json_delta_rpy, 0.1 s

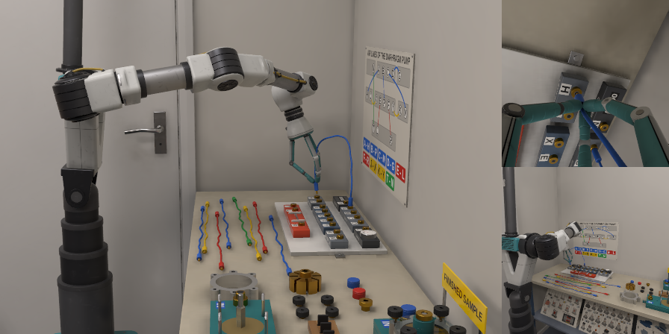R 723 106 96, 32 -13 -94, 91 -22 35, 1, tips 0 -12 198, 5 0 201, -4 1 200. Base. Camera 351 -1933 583, 8 97 -21, 100 -8 0

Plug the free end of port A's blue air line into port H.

{"arm": {"position": {"x": 0.6, "y": -0.5, "z": -1.3}, "rotation": {"roll": 0.0, "pitch": 0.2, "yaw": -0.2}, "grip": 0.02}}
